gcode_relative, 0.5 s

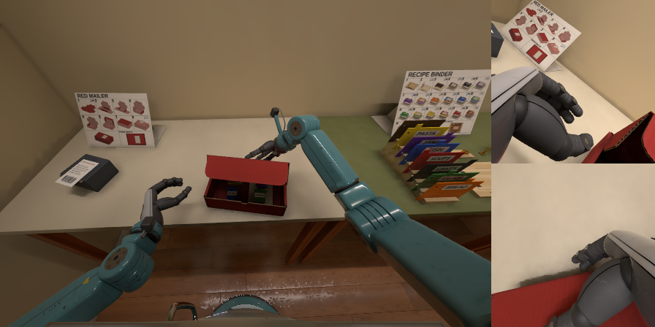R 578 -31 105, -12 85 -52, 54 -39 -75, 93, tips 15 -6 124, 21 102 126, 4 102 126. L 427 184 147, 74 -61 -27, -63 -77 2, 26, tips 15 -27 124, 21 -67 125, 4 -68 125. Base. Head 0 48. Camera 138 -1 566, 67 0 -74, 0 -100 0

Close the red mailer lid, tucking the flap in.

T1 G91 G1 X-0.2 Y0.4 Z0.3 A0.0 B0.4 C0.0 S90.6
T2 G91 G1 X-14.9 Y-64.8 Z46.6 A-3.3 B-3.0 C-19.5 S6.7
T2 M100 (thumb) 1.5 -10.3 -2.5
T2 M100 (index) -0.3 7.4 -1.4
T2 M100 (middle) 0.0 5.1 -1.0
